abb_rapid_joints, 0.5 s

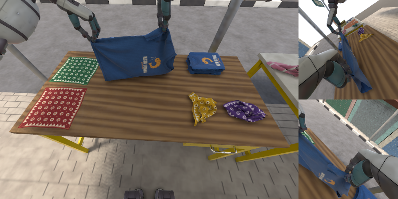R joints 130 40 -98 103 73 -67 55, 784 -68 1143, -1 -1 -100, 97 24 -1, 0, tips 22 51 151, 30 70 154, 6 65 152. L joints 93 46 -46 79 99 -92 -53, 789 296 1089, 1 1 -100, -14 99 1, 0, tips 22 -52 150, 30 -70 154, 7 -66 152. Torso joints 460. Base. Head 0 56. Camera 198 0 1406, 56 0 -83, 0 -100 0
T_ROB_R: MoveAbsJ [130.5,39.9,-97.5,103.3,72.8,-66.8,55.0], vmax, fine, tool0;
T_ROB_R: g_MoveTo 0.0;
T_ROB_R: Set_thumb [22.0,51.1,151.3];
T_ROB_R: Set_index [30.5,70.1,154.4];
T_ROB_R: Set_middle [6.0,65.3,152.3];
T_ROB_L: MoveAbsJ [92.6,46.1,-45.6,79.4,98.6,-91.7,-52.6], vmax, fine, tool0;
T_ROB_L: g_MoveTo 0.0;
T_ROB_L: Set_thumb [22.0,-52.4,150.1];
T_ROB_L: Set_index [29.8,-69.6,153.6];
T_ROB_L: Set_middle [6.5,-66.1,151.6];
Set_torso [460.3];
Set_base [0.0,0.0,0.0];
Set_head [-0.1,56.0];

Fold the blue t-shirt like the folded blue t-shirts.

T_ROB_R: MoveAbsJ [128.5,43.0,-99.3,111.2,68.9,-64.8,58.0], vmax, fine, tool0;
T_ROB_R: Set_thumb [24.6,72.0,142.3];
T_ROB_R: Set_index [29.2,53.3,147.1];
T_ROB_R: Set_middle [6.3,61.5,150.4];
T_ROB_L: MoveAbsJ [85.9,51.4,-45.2,88.4,99.9,-87.0,-51.1], vmax, fine, tool0;
T_ROB_L: Set_thumb [24.5,-69.3,142.9];
T_ROB_L: Set_index [29.7,-54.8,147.5];
T_ROB_L: Set_middle [6.7,-63.1,150.3];
Set_base [0.1,0.0,0.0];
